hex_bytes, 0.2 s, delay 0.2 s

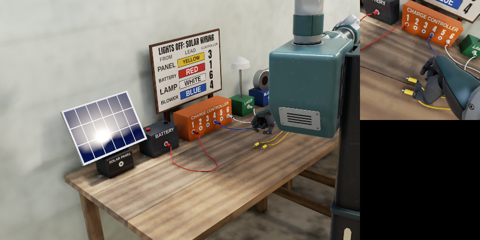R 292 714 1547, -25 94 -22, -64 1 77, 12, tips 17 28 106, 18 66 108, 7 43 74, -10 40 66, -22 39 59. Base. Camera 770, -3 37 93, 100 8 0

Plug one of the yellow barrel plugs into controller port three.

7AE79681C7F37F47BDDE9800800800800800800800800800800800800800800800800800800
